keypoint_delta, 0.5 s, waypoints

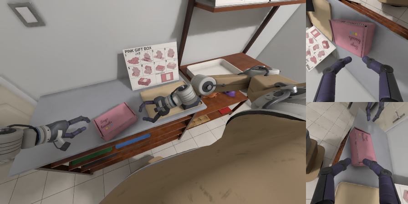R -50 449 273, -80 60 -3, -43 -53 73, 28, tips 0 -22 146, 0 22 147. L -326 454 215, 28 76 58, -55 62 -55, 26, tips 0 21 147, 0 -21 147. Base. Head -32 52. Camera 600, 0 79 62, 100 0 0

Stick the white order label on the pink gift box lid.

R499500500499498504503503497t500500500i500500500 L499500500504498503499503498t500501500i500500500 B487586342 E500500
